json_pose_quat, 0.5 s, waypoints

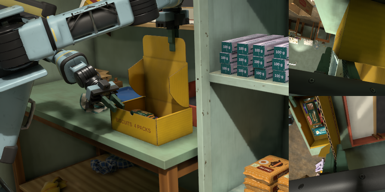R 583 -46 290, 0 -1 -100, 95 31 0, 2. L 394 32 92, 27 -87 -41, 95 30 -1, 24. Base. Camera -43 -1343 521, 35 90 -26, 92 -38 -6
{"right": {"position": [0.583, -0.046, 0.290], "rotation": [0.001, 0.588, 0.809, -0.003], "gripper": 0.002}, "left": {"position": [0.394, 0.032, 0.092], "rotation": [0.435, 0.494, 0.680, -0.323], "gripper": 0.024}, "base": [0.000, 0.000, 0.000]}

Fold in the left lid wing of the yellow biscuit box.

{"right": {"rotation": [0.001, 0.591, 0.807, -0.004], "gripper": 0.000}, "left": {"position": [0.394, 0.030, 0.092], "rotation": [0.434, 0.494, 0.681, -0.321], "gripper": 0.003}}
